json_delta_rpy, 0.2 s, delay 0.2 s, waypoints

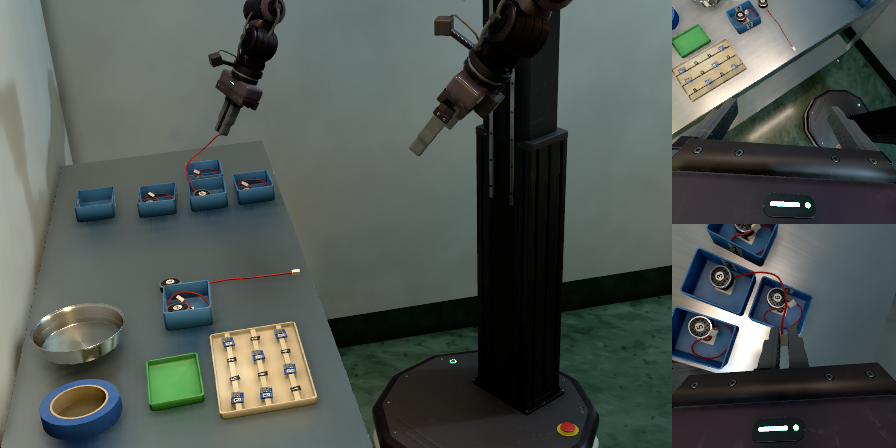R 333 -488 121, 46 -18 -87, -2 -98 20, 9. L 394 297 316, 26 -56 -79, -91 -42 1, 110. Base. Camera 1286 1303 792, -52 -75 -42, -80 59 -7

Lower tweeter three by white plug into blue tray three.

{"right": {"position": {"x": 1.5, "y": 92.7, "z": 5.0}, "rotation": {"roll": 16.4, "pitch": -4.5, "yaw": -24.2}, "grip": 0.00}, "left": {"position": {"x": -0.4, "y": 0.3, "z": 0.1}, "rotation": {"roll": -0.1, "pitch": 0.0, "yaw": 0.0}}, "base": {"forward": 0.1, "left": 0.1, "turn_left": 0.0}}
